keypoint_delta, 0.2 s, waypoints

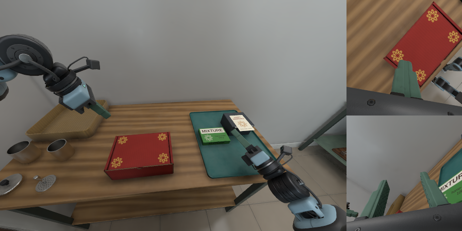R 251 355 308, -47 -21 86, 54 70 47, 53. L -230 250 303, 31 93 22, 58 0 -82, 0. Base. Camera 499, 0 65 76, 100 0 0

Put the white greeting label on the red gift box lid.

R508498496525504520511510502 L500500500 B500500500
